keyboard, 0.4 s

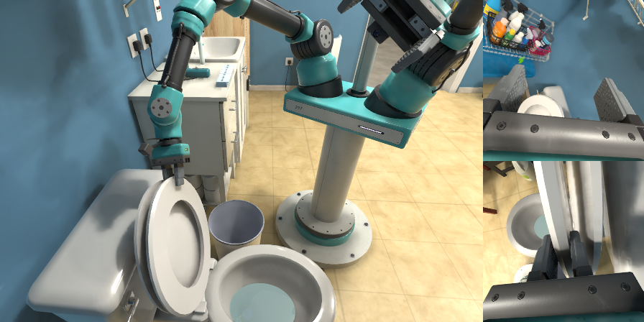R -202 491 546, 10 79 -60, -98 19 9, 20. L 174 69 359, -68 18 -71, -65 -60 47, 94. Camera 868, -1 61 79, 100 2 0

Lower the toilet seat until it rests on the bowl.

R> d8 r1 s1 j1 x4
